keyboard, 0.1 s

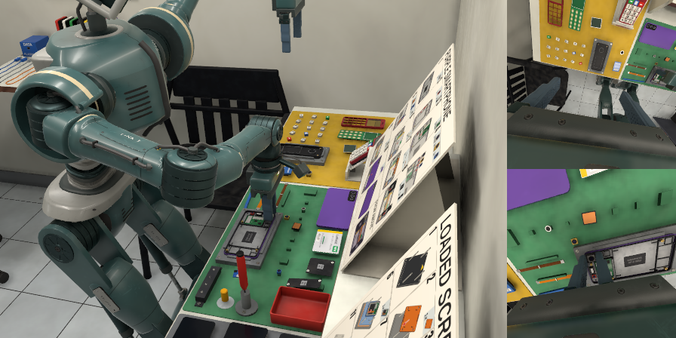R -10 727 1024, 0 100 0, -30 0 -95, 17. L 70 439 1369, 0 100 0, -29 0 -96, 110. Base. Camera 759, -3 51 86, 100 7 0

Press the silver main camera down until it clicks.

R> r2 z10
